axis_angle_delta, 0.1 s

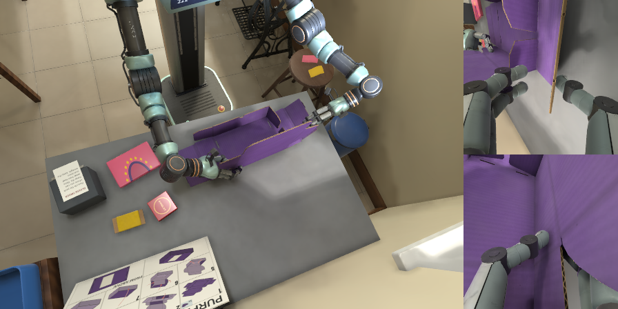R 651 -115 48, 21 87 -45, 93 -3 37, 0, tips 0 2 139, 12 20 146, -12 11 145. L 631 215 77, -2 -79 -62, 2 62 -79, 32, tips 0 26 145, 12 -24 147, -12 -24 147. Base. Camera 832 -322 895, -25 24 -94, 45 89 11

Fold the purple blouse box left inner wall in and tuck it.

right position: -0.3 0.2 -1.5; rotation: -0.50 0.83 0.25 1.4; thumb: 0.0 1.8 -1.3; index: 0.0 -2.3 -0.9; middle: 0.0 -2.2 -1.0
left position: -0.1 -2.5 3.6; rotation: -0.59 0.47 -0.66 0.5; gripper: 3.1; thumb: 0.0 -0.1 0.0; index: 0.0 0.0 0.0; middle: 0.0 0.0 0.0
base: 0.0 0.0 0.0
